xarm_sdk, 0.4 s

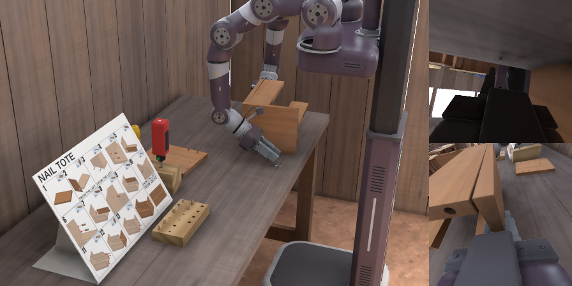R 343 -155 837, -7 94 -34, 100 8 0, 20. L 187 168 800, -81 -10 -58, 12 -99 1, 25. Base. Camera -264 1884 1663, 33 -85 -42, -93 -36 0
right.set_servo_cartesian([342.7, -155.1, 836.6, 179.9, -70.0, 94.6])
right.set_gripper_position(183)
left.set_servo_cartesian([186.9, 168.0, 800.5, 179.5, 54.5, 6.3])
left.set_gripper_position(227)
base.move(0.0, 0.0, 0.0)

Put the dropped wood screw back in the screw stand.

right.set_servo_cartesian([342.9, -155.8, 837.8, 178.5, -69.9, 96.2])
right.set_gripper_position(0)
left.set_servo_cartesian([183.1, 173.9, 782.8, 179.4, 54.3, 10.2])
base.move(0.0, -0.1, 0.0)
